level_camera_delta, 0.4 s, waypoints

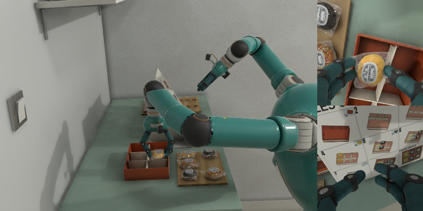R 159 441 1632, -67 71 24, 34 1 94, 15, tips 0 -16 145, 12 16 147, -12 15 147. L -38 586 1295, 0 100 1, -99 0 -15, 42, tips 0 30 145, 12 -29 147, -12 -29 147. Base. Camera 671, -2 30 95, 100 6 0

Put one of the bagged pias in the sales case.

R500500500500500500501t500500500i500500500m500500500 L490500500501499501496t500498500i500502500m500501500
